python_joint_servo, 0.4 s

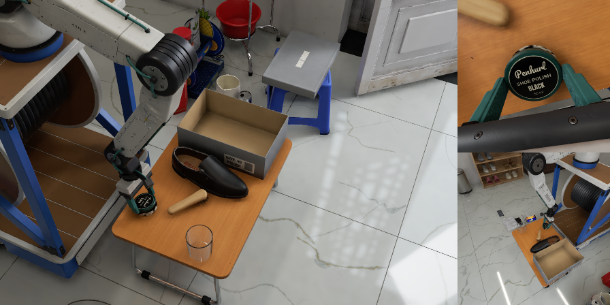R joints 2 98 113 0 -43 3, 516 -38 309, 21 0 -98, -9 -100 -1, 74. Camera 1188 -876 1749, -27 60 -76, 91 42 1
arm.servo_j([0.031, 1.713, 1.965, -0.002, -0.745, 0.058])
arm.gripper.move(0.074)

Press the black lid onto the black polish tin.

arm.servo_j([0.033, 1.709, 1.950, -0.003, -0.717, 0.057])
arm.gripper.move(0.064)
